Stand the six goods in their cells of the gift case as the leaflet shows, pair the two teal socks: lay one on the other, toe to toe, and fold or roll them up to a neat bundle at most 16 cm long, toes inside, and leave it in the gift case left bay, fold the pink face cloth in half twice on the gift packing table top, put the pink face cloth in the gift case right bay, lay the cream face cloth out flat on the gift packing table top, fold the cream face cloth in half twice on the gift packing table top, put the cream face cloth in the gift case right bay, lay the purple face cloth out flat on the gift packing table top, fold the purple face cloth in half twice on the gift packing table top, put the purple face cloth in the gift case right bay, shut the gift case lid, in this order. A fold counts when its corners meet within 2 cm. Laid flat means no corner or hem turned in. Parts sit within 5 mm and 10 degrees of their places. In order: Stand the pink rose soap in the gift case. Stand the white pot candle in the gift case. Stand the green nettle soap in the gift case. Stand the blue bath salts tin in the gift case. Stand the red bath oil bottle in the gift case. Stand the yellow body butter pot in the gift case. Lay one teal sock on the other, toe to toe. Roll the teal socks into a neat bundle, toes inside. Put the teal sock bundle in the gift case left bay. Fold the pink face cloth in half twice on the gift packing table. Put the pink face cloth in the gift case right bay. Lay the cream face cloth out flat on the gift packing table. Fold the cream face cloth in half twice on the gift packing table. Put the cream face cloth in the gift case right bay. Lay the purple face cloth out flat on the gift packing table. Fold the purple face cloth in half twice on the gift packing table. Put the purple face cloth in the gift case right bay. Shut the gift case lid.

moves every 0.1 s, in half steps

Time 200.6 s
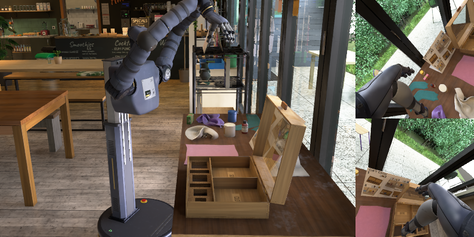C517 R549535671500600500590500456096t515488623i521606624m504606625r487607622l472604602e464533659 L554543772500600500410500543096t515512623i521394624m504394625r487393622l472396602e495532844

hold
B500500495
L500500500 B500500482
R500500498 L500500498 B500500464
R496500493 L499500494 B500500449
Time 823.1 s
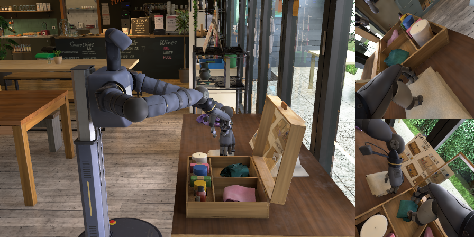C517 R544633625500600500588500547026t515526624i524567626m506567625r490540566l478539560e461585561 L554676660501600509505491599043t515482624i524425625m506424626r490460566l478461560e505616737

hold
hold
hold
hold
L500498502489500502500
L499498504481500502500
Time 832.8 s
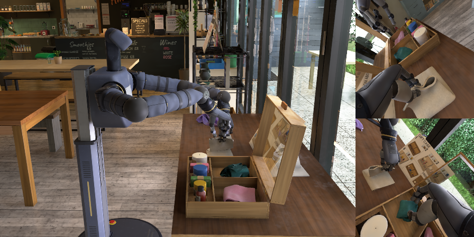C517 R544633625500600500588500547026t515526624i524567626m506567625r490540566l478539560e462586561 L554661681500600507500493600001t514466625i524449626m505451626r490457556l478458551e505610762

hold
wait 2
L501502496
L500506492502500498500
L499510485504500499500
L500512480504500499500
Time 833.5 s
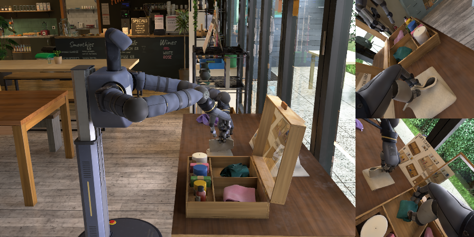C517 R544633625500600500588500547026t515526624i524567626m506567625r490540566l478539560e462586561 L553663680500600508500492600001t514466625i524449626m505451626r490457556l478458551e505610760

L501516476506500499500
L500522473506500499500
L500526473506500499500
L501528478506500501500
L500528480
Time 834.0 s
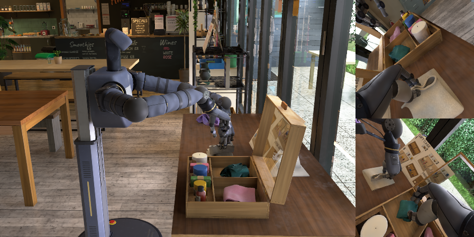C517 R544633625500600500588500547026t515526624i524567626m506567625r490540566l478539560e462586561 L554668674500599514500486599001t514466625i524449626m505451626r490457556l478458551e506611750

L499528484
L499526487496500499500
L500522492494500499500
L501514496494500499500
L500508498496500499500
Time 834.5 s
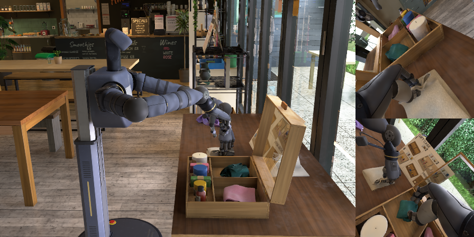C517 R544633625500600500588500547026t515526624i524567626m506567625r490540566l478539560e462586561 L554675670500599511500489599001t514466625i524449626m505451626r490457556l478458551e505615747

hold
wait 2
Lt503478492i498509496m500509494r500501501
Lt502493497i500495500m501494498r500502503l500500502
Lt501510499i500481501m502480500r500503505l501503505
Lt501517499i499477500m501476500r500502509l501503507
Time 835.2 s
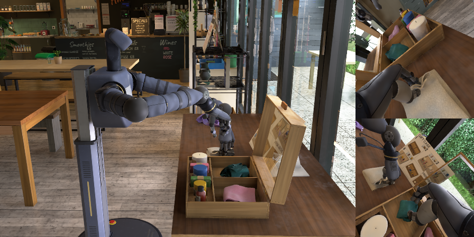C517 R544633625500600500588500547026t515526624i524567626m506567625r490540566l478539560e462586561 L554675670500599511500489599007t515465624i524444626m506444625r490459558l478459553e505616748

Lt501521500i499479499m501478500l501502506
L500500500t500512500m500489499
Lt500504500i500496499r500500502l500500502
Lt500499500
hold
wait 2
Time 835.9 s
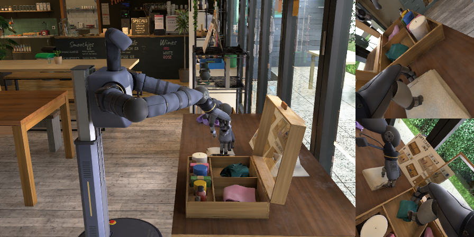C517 R544633625500600500588500547026t515526624i524567626m506567625r490540566l478539560e462586561 L554676670500599511500489599044t515483624i524424625m506423625r490460566l478461560e505616747

L500500498
hold
L499500496502500500500
L499500494
L499498494
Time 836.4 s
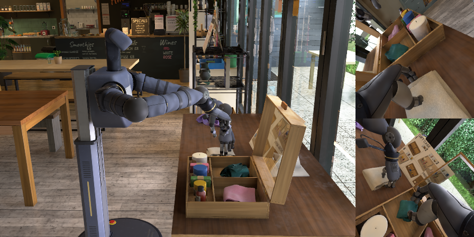C517 R544633625500600500588500547026t515526624i524567626m506567625r490540566l478539560e462586561 L554676669500599512500488599044t515483624i524424625m506423625r490460566l478461560e505616746

L501498494
L499500494502502500500
L499500494
L499500494
L501500494502498498500
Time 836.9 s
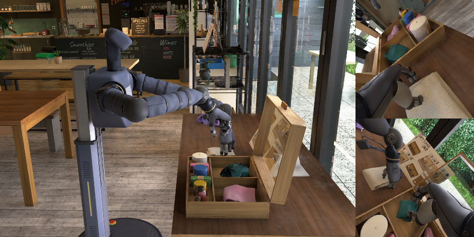C517 R544633625500600500588500547026t515526624i524567626m506567625r490540566l478539560e462586561 L554676667500599513500487599044t515483624i524424625m506423625r490460566l478461560e505615744

L499500494
L499500494
L499500494
L499496496
L498488498
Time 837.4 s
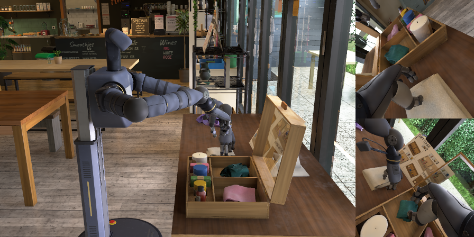C517 R544633625500600500588500547026t515526624i524567626m506567625r490540566l478539560e462586561 L554675665500599514500486599044t515483624i524424625m506423625r490460566l478461560e505615742

L500478500e505482503
L500470500
L500462500502500500500
L500458500
L500458500
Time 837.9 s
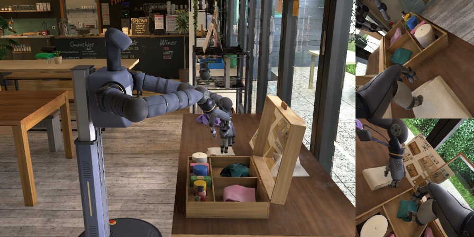C517 R544633625500600500588500547026t515526624i524567626m506567625r490540566l478539560e462586561 L554666665500599514500486599044t515483624i524424625m506423625r490460566l478461560e507610743

L500466502
L500476500
hold
hold
hold
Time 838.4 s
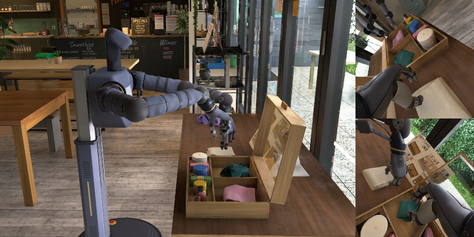C517 R544633625500600500588500547026t515526624i524567626m506567625r490540566l478539560e462586561 L554662665500599514500486599044t515483624i524424625m506423625r490460566l478461560e507607743

L503504503t500495500i500507500m500508500
L507508504i500510500m500510500
L513514505i500504500m500504500
L517518506500498500500t500496500i500504500m500504500
L521524507500496500500
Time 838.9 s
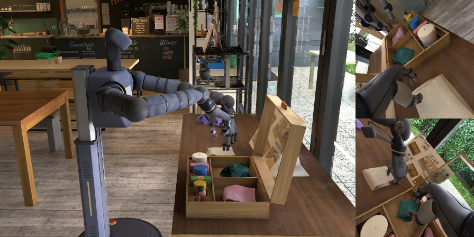C517 R544633625500600500588500547026t515526624i524567626m506567625r490540566l478539560e462586561 L557665666500599514499486599031t515477624i524431625m506431625r490460566l478461560e507609742

L525528507t500497500
L523532507500498500500t499500500i500499500m499500500
L517532506500498500500t500495499i500502500m500502499r500500499l500500499
L511530504500498498500t500498500i500501500m500501500r500499500l501500500
L504526501t500494499i500502500m500503499r500500499
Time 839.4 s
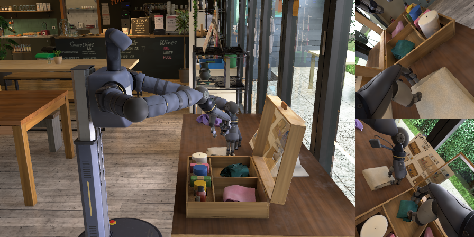C517 R544633625500600500588500547026t515526624i524567626m506567625r490540566l478539560e462586561 L562673668500599515497485599024t515473624i524434625m506434625r490460566l479461559e506612736

L502518500t501489498i499505499m500506499r500500497l501499498
L500510500t500499500i500501500m500501500r500501500l500499500
L500504500t500503501i500499500m500497501r500500501l500500501
hold
hold
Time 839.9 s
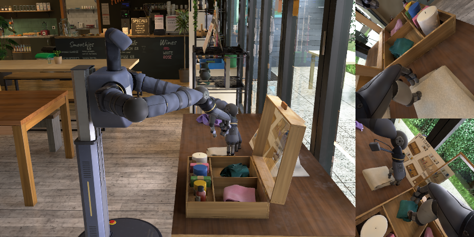C517 R544633625500600500588500547026t515526624i524567626m506567625r490540566l478539560e462586561 L562676668500599515497485599023t515472624i524434625m506433625r490460566l479461560e505614735

L500500500
Lt500496500i500503500m500504500
L500502502496500501500t500495500
L499502506494500501500i500503500m500505500
L500504508t500496500i500504500m500505500
L501502506t500496500m500505500
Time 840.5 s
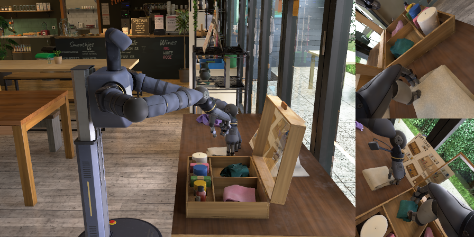C517 R544633625500600500588500547026t515526624i524567626m506567625r490540566l478539560e462586561 L562676669500599512497488599014t515467624i524437625m506438625r490460566l479461560e505615737

L499500504i500504500m500505500
L499500506t499496500i500504500m500505500
L498500508498500500500t499496500i500504500m500505500
L498498510494500499500t500496500i500504500m500505500
L500496508492500500500t500495500i500504500m500506500
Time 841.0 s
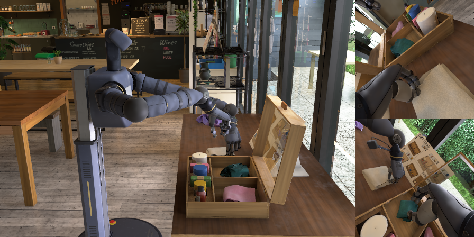C517 R544633625500600500588500547026t515526624i524567626m506567625r490540566l478539560e462586561 L562676670500599510497490599004t515463625i524443625m506445626r490460566l479461560e505615741

L501498506492500500500t500494500i500505500m500506500e500500518
Lt500494500i500505500m500506499
L500498500498500500500t500492499i500505500m500506499
Li500506499
Lt500496498i499506498m500504498
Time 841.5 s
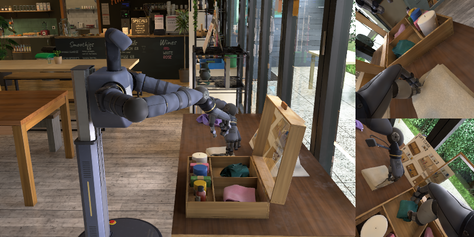C517 R544633625500600500588500547026t515526624i524567626m506567625r490540566l478539560e462586561 L562675671500600506497494600000t515461626i524447626m507448627r490460566l479461560e505615743

Lt501488496m499508496r500500499l500500499
L500498498502500500500t502480493i497507497m498511494r500500497l500500497
L501494496506500501500t502473490i496510496m498513493
L500492490510500500500r500500497l501500497
L499494487512500501500r500500497l501499497
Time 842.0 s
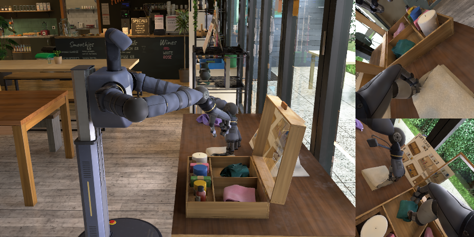C517 R544633625500600500588500547026t515526624i524567626m506567625r490540566l478539560e462586561 L562675670500599510497490599000t514459625i523449626m505452626r490460563l479461557e506614740

L501496486512500501500
L501498488510500500500r500500497l500500498
L500502490506500499500r500500497l500500498
L500504492l500500498
Lr500499498l500499498
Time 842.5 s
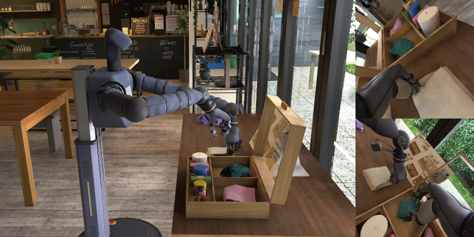C517 R544633625500600500588500547026t515526624i524567626m506567625r490540566l478539560e462586561 L562675667500598517497483598000t514458625i523449626m505452626r490460559l479460553e505612733

Lr500499498l500499498
hold
Lr499499499l500499499
Ll500499499
L500498498506500501500r499499499
L501496494512500501500r500498499
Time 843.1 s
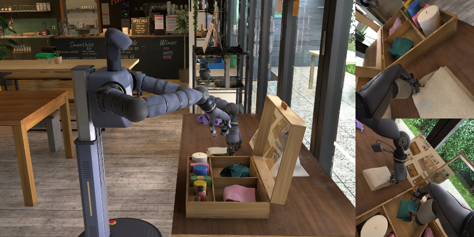C517 R544633625500600500588500547026t515526624i524567626m506567625r490540566l478539560e462586561 L562675667499598519497481598000t514458625i523449626m505452626r490458556l478458551e505611731

L501494488516500499500
L503496488516500499500
L505500487516500499500
L502502490514500501500
L497502493510500500500
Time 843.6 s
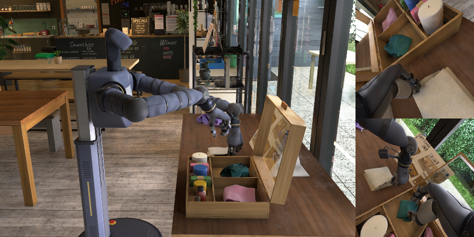C517 R544633625500600500588500547026t515526624i524567626m506567625r490540566l478539560e462586561 L563674664499594533497467594000t514458625i523449626m505452626r490457556l478458551e500607712

L497502497
hold
hold
hold
hold
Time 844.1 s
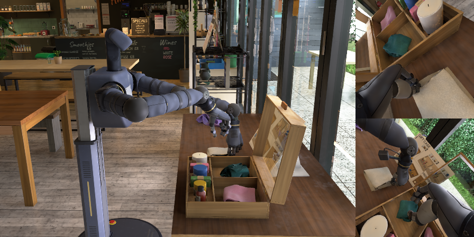C517 R544633625500600500588500547026t515526624i524567626m506567625r490540566l478539560e462586561 L562674664499594535497465594000t514458625i523449626m505452626r490457556l478458551e499607710

L500500498498500502500t503478491e495498495
L500502498494500501500t502487494i499504497m501503496r500501502l500501501
L501502496492500500500t501504498i501492500m502490499r500501503l501502505
L501502496490500500500t501515499i501485500m501484499r500502508l500501506
L501500496490500500500t500519500i500484500m501481500r500501505l501502507
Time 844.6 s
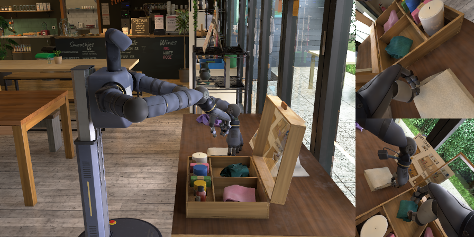C517 R544633625500600500588500547026t515526624i524567626m506567625r490540566l478539560e462586561 L563675663499596529497471596010t515465624i524439626m506440625r490459561l478460556e501608714

L499498496490500500500
L499498494490500500500t500506501i500495500m500494501r500500502
L501498496490500500500t500501500r500500502l500500501
L501498496490500500500m500501500
L501498496490500500500i500501500r500500502
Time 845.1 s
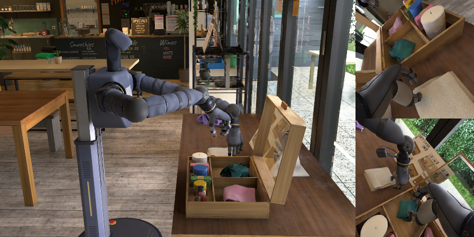C517 R544633625500600500588500547026t515526624i524567626m506567625r490540566l478539560e462586561 L563674661499598520497480598028t515475624i524431626m506431626r490459564l478461559e503609721

L498498498490500500500
L498498500490500500500r500501501
L500494500r500501501
L500488500498500500500
L500478500
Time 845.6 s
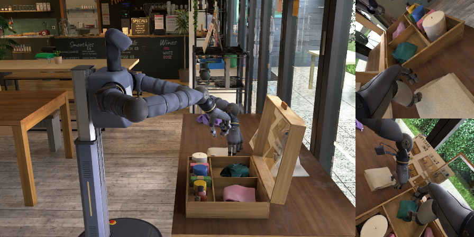C517 R544633625500600500588500547026t515526624i524567626m506567625r490540566l478539560e462586561 L563673661499599514497486599028t515475624i524432626m507432625r490460566l478461559e504610726

L500472500
L500480500
hold
hold
L497494505498502500500t500504500i500495500m500496500
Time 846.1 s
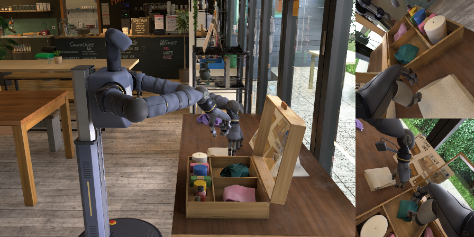C517 R544633625500600500588500547026t515526624i524567626m506567625r490540566l478539560e462586561 L563669661499599514497486599028t515475624i524432626m507432625r490460566l478461559e505608727

L494484511t500509500i500491500m500492500
L491474521496502499500t500508500
L487468530494504501500
L486468544487506501500
L486474556484506501500
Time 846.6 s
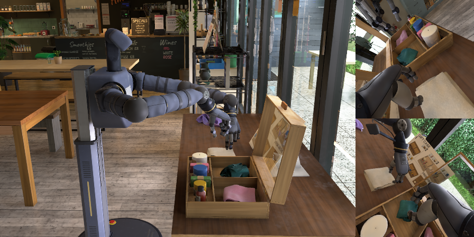C517 R544633625500600500588500547026t515526624i524567626m506567625r490540566l478539560e462586561 L560662668500600507501493600045t515483624i524423626m507424625r490460566l478461559e507607742

L484484566482504500500
L484490566481504502500
L487494559483502503500
L490496545485502501500
L493496531490502500500
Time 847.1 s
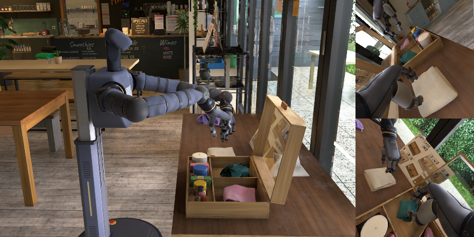C517 R544633625500600500588500547026t515526624i524567626m506567625r490540566l478539560e462586561 L556660683500600491503509600045t515483624i524423626m507424625r490460566l478461559e504612765

L496498520494502501500
L498500510
L499500504500500502500
hold
hold
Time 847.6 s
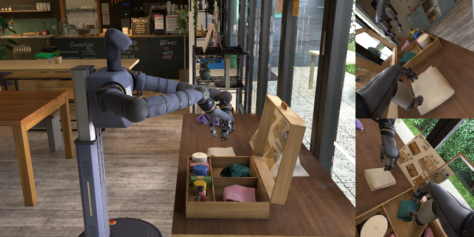C517 R544633625500600500588500547026t515526624i524567626m506567625r490540566l478539560e462586561 L556659685499599489504511599045t515483624i524423626m507424625r490460566l478461559e503613768

L500502492502500500500t500499500i500501500
L501504486506500499500t500494500i500503500m500503500r500500499
L501506476511500498500t500498500m500502500r500499500
L503506468515498499500t500494499i500503499m500503499r500500499
L502508462516498499500t500501500i500501500m499500500r500500501
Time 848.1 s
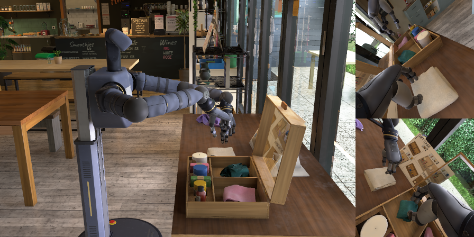C517 R544633625500600500588500547026t515526624i524567626m506567625r490540566l478539560e462586561 L557661679500600498503502600037t515479624i524427625m507426625r490460566l478461559e505612762

L501510455518498500500
L504512454520500500500m500499501e511478431
L504514454519500498500i500499500e509478428
L503520458519498498500
L502528462519498498500
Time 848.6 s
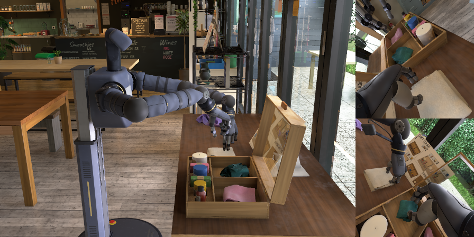C517 R544633625500600500588500547026t515526624i524567626m506567625r490540566l478539560e462586561 L557665668500599516502484599040t515480624i524426625m506425626r490460567l478461559e507607743

L502540470518500500500
L503546478515500499500
L501544488508500500500
L501536496504500499500
L500524500
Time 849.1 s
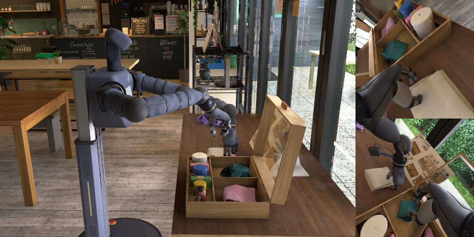C517 R544633625500600500588500547026t515526624i524567626m506567625r490540566l478539560e462586561 L558676664500597526502474597040t515480624i524425625m506425626r490460567l478461559e505610728

L500516500
L500508500
hold
hold
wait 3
L502498500
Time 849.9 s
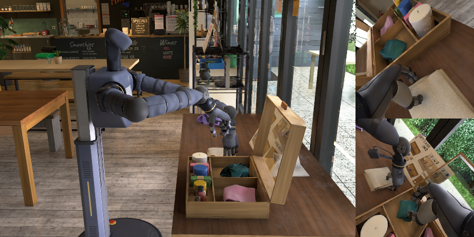C517 R544633625500600500588500547026t515526624i524567626m506567625r490540566l478539560e462586561 L558678664500597526502474597040t515481624i524425625m506425626r490460567l478461559e504611728

hold
hold
hold
L499498504492500500500t500495500i500505500m500506499
L500498508482500500500
L501496513479500502500i500505500m500506500
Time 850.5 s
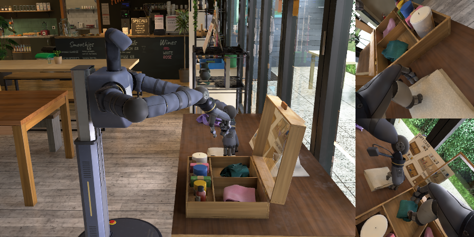C517 R544633625500600500588500547026t515526624i524567626m506567625r490540566l478539560e462586561 L558677665500598520502480598034t515478624i524429625m506429625r490460567l478461559e505613732

L500496510482500500500t500496500i500505500m500505500
L500496508486500499500t500497500i500505500m500504500
L498498508492500500500t500497500i500505500m500505500
L498498508494500501500t500496500i500505500m500505500
L500500508496500501500t500496500i500506500m500505500
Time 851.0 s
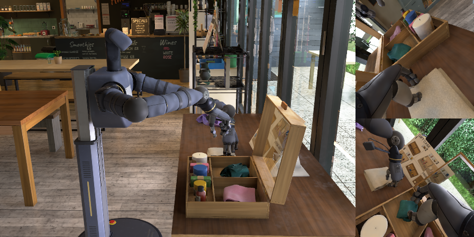C517 R544633625500600500588500547026t515526624i524567626m506567625r490540566l478539560e462586561 L558676666500600509502491600024t515474624i524435626m506435625r490460567l478461559e505615741

L500500508496500501500t500496500i500506500m500505500
L500500508496500501500t500496500i500506500m500505500
L500498508494500501500t500496500i500506500m500505500
L500498508494500499500t500495500i500506500m500506500e500498520
L501500506496500499500t500495500i500506500m500505500
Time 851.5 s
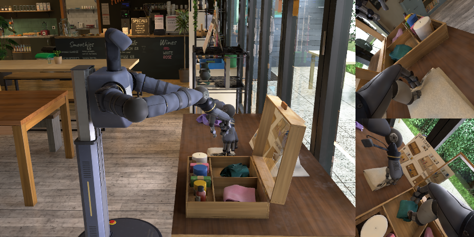C517 R544633625500600500588500547026t515526624i524567626m506567625r490540566l478539560e462586561 L558676668500600503502497600009t515468624i524444626m507443626r490460567l478461559e505616745

Lt500495500i500506500m500506500
Lt500494500i500507499m500506500
Lt500493499i499506498m500507499
Lm500507499
Lt500487497i498506498m499507497r500500499
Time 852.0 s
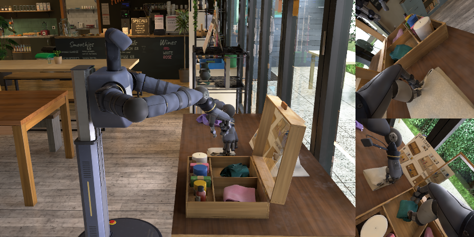C517 R544633625500600500588500547026t515526624i524567626m506567625r490540566l478539560e462586561 L558676669500600502502498600003t515467626i524451625m507449627r490460567l478461559e505616745

Lt501479493i497509496m498510494r500500497l501500498
Lt502472490i496511495m498512493
Lr500500497l501499497
Lr500500497
Li496512495r500500497l501500498
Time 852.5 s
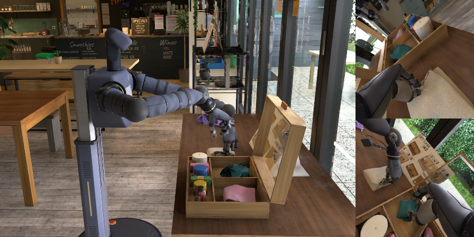C517 R544633625500600500588500547026t515526624i524567626m506567625r490540566l478539560e462586561 L558676669500600503502497600000t515466626i524450625m509450626r490460563l479460557e505616745

Lr500500497l500500498
L498496500502500500500r500500497l500500498
L498492498506500499500l500500498
L498488498510500500500r500499497l500499498
L498484498512500501500l500499498
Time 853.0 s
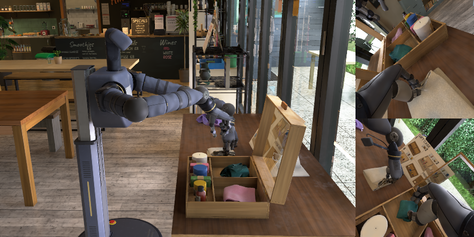C517 R544633625500600500588500547026t515526624i524567626m506567625r490540566l478539560e462586561 L558675669500600506502494600000t515466626i523450626m508450626r491460559l479460554e506614744

L498480500513500499500
L498480500513500499500r499499498l500499498
L498484500510500500500
L498488500508500502500r499499499
Lr500498499
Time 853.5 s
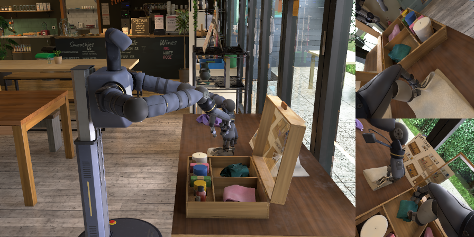C517 R544633625500600500588500547026t515526624i524567626m506567625r490540566l478539560e462586561 L557670669500599517502483599000t515466626i523451625m508451626r490459556l478458551e507609741

L498498500
hold
hold
hold
L499500504504500499500
L499500506508500500500t502479492i498508496m497507495r500501502l500500501
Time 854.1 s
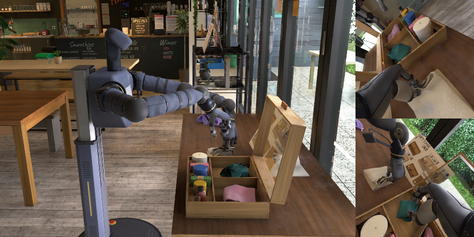C517 R544633625500600500588500547026t515526624i524567626m506567625r490540566l478539560e462586561 L557670669500598517502483598000t515466626i523451625m508451626r490457556l478458551e507609740

L499500506510500500500t501491497i500497500m498497498r500503503l501501503
L501502506508500500500t500501498i499493499m499488499r500502506l501502507
L500502508506500499500t500504499i500487501m500488500l500502505
L500500508506500499500t500506499i500488499m500489500r500500503l500501503
L500500508m500495500r500500502l500500502
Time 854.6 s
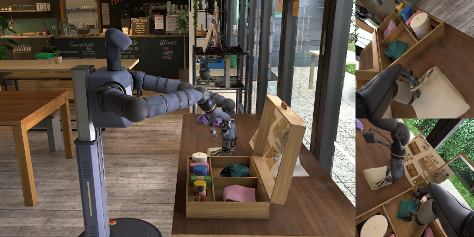C517 R544633625500600500588500547026t515526624i524567626m506567625r490540566l478539560e462586561 L557670671500597526502474597015t515468624i524439626m507438625r490459562l478461557e507608739

L499500506t500501500i500498499m500499500r500500502
Li500501500r500500502
Lr500500502l500500502
Lr500500502
Lr500500502
hold
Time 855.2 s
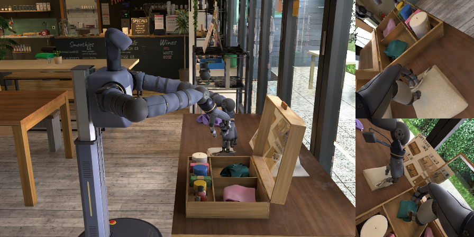C517 R544633625500600500588500547026t515526624i524567626m506567625r490540566l478539560e462586561 L557670672500597526502474597017t515469624i524437625m507437625r490460566l478461560e507608740

L500500500498500500500t500497500i500503500m500504500
L500502502485500501500t500496500m500505500
L501504506473500500500i500504500m500505500
L500506508467500501500t500496500i500504500m500505500
L501506506469500502500t500496500i500504500m500505500
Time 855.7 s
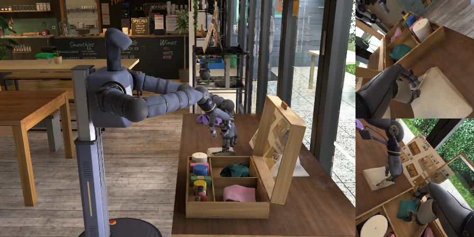C517 R544633625500600500588500547026t515526624i524567626m506567625r490540566l478539560e462586561 L557671672500600507502493600007t515465624i524442625m507443625r490460566l478461560e506612747

L500506502471500500500i500504500m500505500
L500504500476500499500t500496500i500504500m500505500e492522529
L500504500482500500500t500496500i500504500m500505500
L500502500487500501500t500496500i500504500m500506500
L498502500494500501500t500495500i500505500m499506499
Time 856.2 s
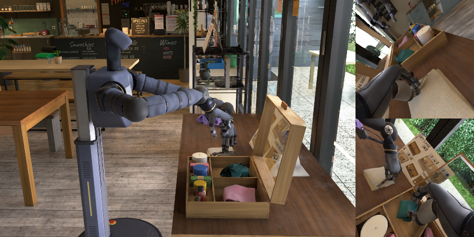C517 R544633625500600500588500547026t515526624i524567626m506567625r490540566l478539560e462586561 L557672672499599490502510599000t515462625i524446626m507448627r490460566l478461560e504618754

L500500500t500493500i500505500
Lt500496499i500506499
Lt501493498i499503499m500504498
Lt501486494i498506497m499508496r500500498l501500498
Lt502478491i497508496m499511494r500500497
